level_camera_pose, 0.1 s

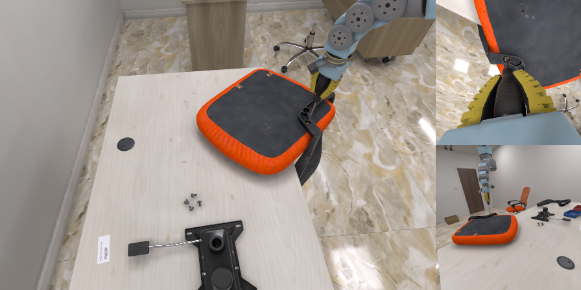R 334 610 712, -5 100 5, -70 -7 72, 17. Base. Camera 854, -1 78 63, 100 2 0
R583652428495600505430493572017 B500500500

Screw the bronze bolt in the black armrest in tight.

R583652428494600502406493534005
